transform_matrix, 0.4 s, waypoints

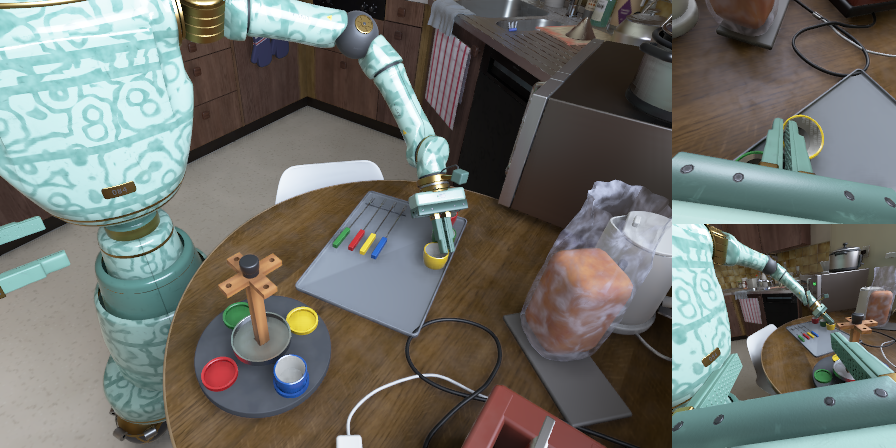R 376 -107 262, -22 97 -7, 97 22 11, 110. L 507 552 45, 70 -22 -68, -29 -96 0, 5. Base. Camera 938 8 648, -65 41 -64, 52 85 1
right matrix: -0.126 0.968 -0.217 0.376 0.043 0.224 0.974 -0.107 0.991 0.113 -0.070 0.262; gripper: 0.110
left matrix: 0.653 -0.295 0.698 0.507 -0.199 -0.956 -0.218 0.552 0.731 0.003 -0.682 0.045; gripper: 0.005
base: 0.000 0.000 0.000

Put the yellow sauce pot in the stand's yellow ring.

left matrix: 0.649 -0.297 0.700 0.506 -0.202 -0.955 -0.217 0.535 0.733 -0.001 -0.680 0.082; gripper: 0.000
